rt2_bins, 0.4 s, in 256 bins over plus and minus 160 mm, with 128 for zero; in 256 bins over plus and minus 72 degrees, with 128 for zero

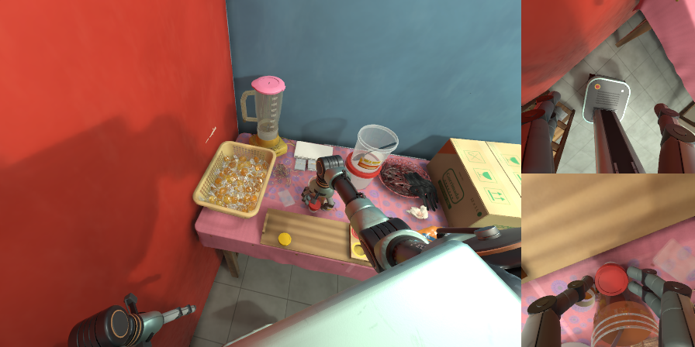R 489 -415 50, 0 0 -100, 79 61 0, 47, tips 0 -29 145, 12 34 146, -12 36 146. L 272 179 130, 6 -19 -98, 17 -97 19, 126, tips 0 75 145, 12 -74 147, -12 -74 147. Base. Camera 122 -29 863, 57 -23 -79, -37 -93 0

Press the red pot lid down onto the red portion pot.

0 121 123 140 125 131 128 130 128 121 128 128 130 129 128 129 129 128 128 128 128 128 128 0 128 128 128 128 128 128 128 128 128 128 128 128
